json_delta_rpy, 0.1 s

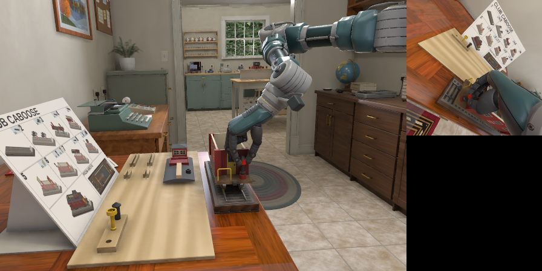R 443 -235 121, -2 -16 -99, 97 -24 2, 7, tips 15 35 124, 24 57 125, 6 56 126, -10 43 56, -22 42 51. Base. Camera 749 438 358, -28 -93 -23, -95 30 -3

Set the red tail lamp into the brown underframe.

{"arm": {"grip": 0.00, "thumb": {"thumb_x": -0.2, "thumb_y": -5.0, "thumb_z": 1.9}, "index": {"index_x": 1.2, "index_y": 3.7, "index_z": 1.4}, "middle": {"middle_x": 0.1, "middle_y": 2.6, "middle_z": 1.0}}}
